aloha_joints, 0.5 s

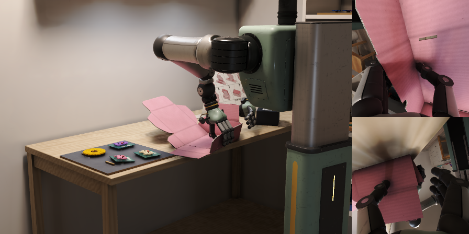R joints 84 32 -129 49 -49 89 -75, 537 -214 67, -42 82 -39, -91 -37 19, 91, tips 0 -55 145, 23 53 147, 0 53 147, -23 52 146. L joints 93 6 -115 87 -59 24 1, 434 -43 26, -31 -15 -94, 94 11 -33, 23, tips 0 21 143, 23 -24 147, 0 -20 146, -23 -20 147. Torso joints 696. Base. Camera -1130 1235 563, 81 -54 -21, -55 -83 -1
[1.627, 0.113, -2.010, 1.526, -1.030, 0.410, 0.011, 0.19, 0.000, 0.021, 0.143, 0.023, -0.024, 0.147, 0.000, -0.020, 0.146, -0.023, -0.020, 0.147, 1.467, 0.555, -2.259, 0.862, -0.855, 1.551, -1.313, 0.72, 0.000, -0.055, 0.145, 0.023, 0.053, 0.147, 0.000, 0.053, 0.147, -0.023, 0.052, 0.146, 0.696, 0.000, 0.000, 0.000]

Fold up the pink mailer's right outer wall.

[1.621, 0.111, -2.014, 1.517, -1.028, 0.415, 0.003, 0.24, 0.000, 0.026, 0.145, 0.023, -0.023, 0.147, 0.000, -0.021, 0.146, -0.023, -0.020, 0.147, 1.559, 0.801, -2.207, 1.207, -0.958, 1.298, -1.381, 0.52, 0.000, -0.043, 0.145, 0.023, 0.040, 0.147, 0.000, 0.039, 0.147, -0.023, 0.038, 0.146, 0.696, 0.000, 0.000, 0.000]
